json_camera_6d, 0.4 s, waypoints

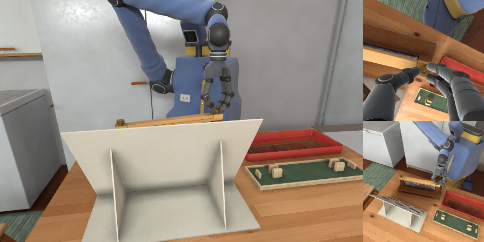R 138 -56 875, 2 94 33, 88 -18 44, 15, tips 0 -21 177, 15 17 177, -15 16 177. Base. Camera 1283, -2 -94 -33
{"arm": {"position": [0.138, -0.056, 0.875], "rotation": [-0.471, -0.283, 0.836, 0.882, -0.176, 0.437], "gripper": 0.015, "thumb": [0.000, -0.021, 0.177], "index": [0.015, 0.017, 0.177], "middle": [-0.015, 0.016, 0.177]}, "base": [0.000, 0.000, 0.000]}

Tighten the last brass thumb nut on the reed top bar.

{"arm": {"position": [0.140, -0.056, 0.877], "rotation": [0.242, -0.333, 0.911, 0.970, 0.064, -0.235], "gripper": 0.000, "thumb": [0.000, -0.007, 0.171], "index": [0.015, 0.009, 0.174], "middle": [-0.015, 0.009, 0.175]}, "base": [0.000, 0.000, 0.001]}
